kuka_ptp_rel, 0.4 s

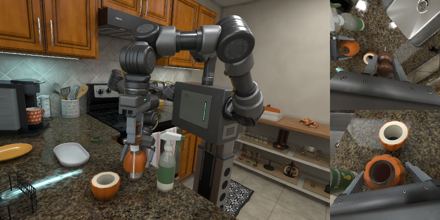R joints 103 6 -108 124 -63 -38 -11, 484 25 79, 52 36 -77, 57 -82 0, 110. L joints 135 12 -133 77 -71 49 96, 588 214 288, 0 0 -100, 76 65 0, 41. Torso joints 752. Base. Camera 810 639 480, -59 -77 -23, -80 59 8

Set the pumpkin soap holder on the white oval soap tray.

R: PTP_REL {A1 6.51, A2 5.56, A3 6.43, A4 3.93, A5 -0.28, A6 9.41, A7 -4.05}
L: PTP_REL {A1 -0.14, A2 -0.37, A3 -0.18, A4 -0.49, A5 -0.03, A6 0.24, A7 -0.18}
L: GRIP(31.7)
